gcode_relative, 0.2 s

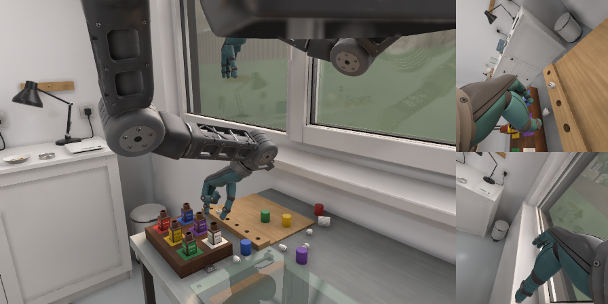R 672 -45 420, 0 0 -100, 100 1 0, 96, tips 15 -12 123, 21 106 124, 4 106 125, -13 107 122. L 402 86 56, -27 33 -90, -78 -63 0, 23, tips 15 -20 124, 15 -73 126, 6 -43 74, -10 -41 66. Camera -325 234 432, 93 -25 -27, -26 -96 -3

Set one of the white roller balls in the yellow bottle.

T2 G91 G1 X-0.9 Y-0.3 Z-5.9 A0.0 B0.0 C0.0 S23.1
